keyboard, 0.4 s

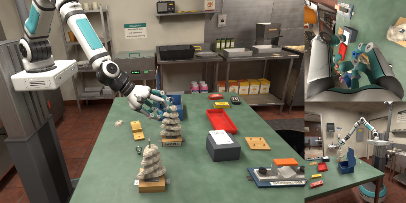R 13 368 703, 72 69 -1, -55 59 59, 40, tips 0 -49 146, 11 -6 143, -12 -17 93, -9 10 143, -47 -15 147. Base. Camera 633, -2 41 91, 100 5 0

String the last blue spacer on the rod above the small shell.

> a60 f3 s52 e3 x15
